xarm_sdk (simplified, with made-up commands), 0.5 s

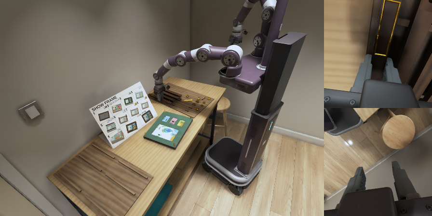R 314 -268 317, 1 0 -100, 98 -18 1, 50. L 566 368 32, 1 0 -100, 14 -99 0, 24. Base. Camera -460 1101 870, 65 -47 -60, -64 -77 -9
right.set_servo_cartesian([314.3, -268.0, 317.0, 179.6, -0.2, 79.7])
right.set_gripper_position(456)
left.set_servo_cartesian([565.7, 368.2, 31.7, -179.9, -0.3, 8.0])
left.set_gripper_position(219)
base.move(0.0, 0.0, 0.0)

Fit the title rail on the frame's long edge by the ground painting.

right.set_servo_cartesian([314.3, -268.2, 316.9, 179.6, -0.2, 79.7])
left.set_servo_cartesian([541.4, 376.8, 85.9, -179.8, -0.6, 3.3])
left.set_gripper_position(128)
base.move(0.0, -0.3, 0.0)
